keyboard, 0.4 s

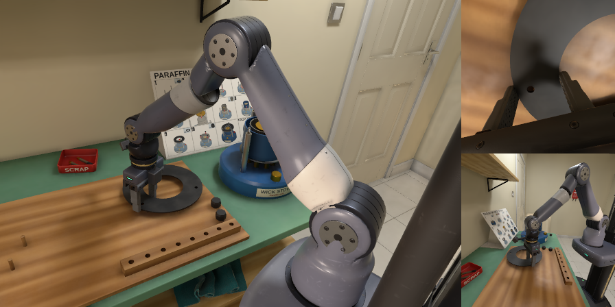R -172 614 735, -1 100 0, 44 1 90, 57. Base. Camera 650, 5 51 86, 99 -10 0

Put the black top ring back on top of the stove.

> d1 r50 w1 e1 x10
